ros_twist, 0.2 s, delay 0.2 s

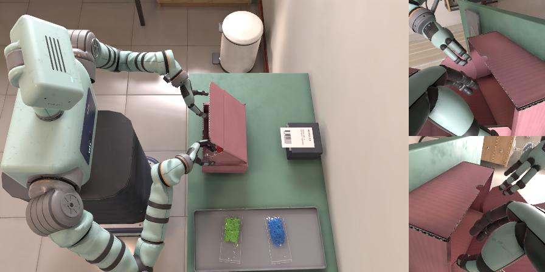R 462 -21 110, 81 -3 -58, 6 100 4, 30, tips 13 18 104, 18 60 105, 3 61 105. L 445 164 127, 81 -2 -59, -1 100 -4, 76, tips 13 5 104, 18 -83 105, 3 -84 106. Camera 421 -373 1152, 1 38 -93, 100 -2 1

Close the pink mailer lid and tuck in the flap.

right_twist: {linear: {x: -0.062, y: 0.002, z: 0.055}, angular: {x: 0.00, y: 0.00, z: 0.00}}
right_gripper: {position: 0.030}
right_thumb: {thumb_x: 0.000, thumb_y: 0.000, thumb_z: 0.000}
right_index: {index_x: 0.000, index_y: 0.000, index_z: 0.000}
right_middle: {middle_x: 0.000, middle_y: 0.000, middle_z: 0.000}
left_twist: {linear: {x: -0.025, y: 0.052, z: 0.103}, angular: {x: -0.17, y: 0.36, z: 0.27}}
left_gripper: {position: 0.076}
left_thumb: {thumb_x: 0.000, thumb_y: 0.000, thumb_z: 0.000}
left_index: {index_x: 0.000, index_y: 0.000, index_z: 0.000}
left_middle: {middle_x: 0.000, middle_y: 0.000, middle_z: 0.000}
